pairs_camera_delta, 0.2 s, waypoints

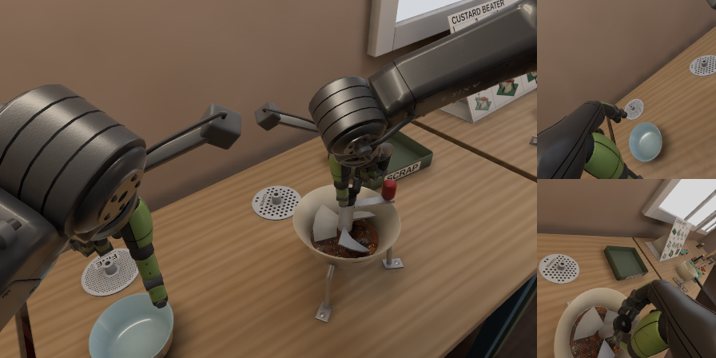R 124 21 589, 7 77 63, 40 -60 69, 20, tips 16 30 124, 24 64 126, 5 64 125, -10 41 61, -21 40 55. L -140 85 405, 8 78 62, 55 49 -68, 96, tips 15 12 123, 23 -106 124, 6 -106 125, -10 -40 66, -21 -39 60. Base. Camera 590, -7 -78 -62

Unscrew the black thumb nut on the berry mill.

R: position x=+0 y=+0 z=+0 rotation rx=-2.1 ry=-20.9 rz=-16.9 grip=-14 thumb thumb_x=+2 thumb_y=+29 thumb_z=-12 index index_x=-3 index_y=-16 index_z=-5 middle middle_x=+0 middle_y=-15 middle_z=-6 ring ring_x=+0 ring_y=+1 ring_z=-3 little little_x=+0 little_y=+0 little_z=+0 | L: position x=+0 y=+0 z=+0 rotation rx=+0.0 ry=-0.1 rz=+0.1 thumb thumb_x=+0 thumb_y=+0 thumb_z=+0 index index_x=+0 index_y=+0 index_z=+0 middle middle_x=+0 middle_y=+0 middle_z=+0 ring ring_x=+0 ring_y=+0 ring_z=+0 little little_x=+0 little_y=+0 little_z=+0 | base forward=+0 left=+0 turn_left=+0.0
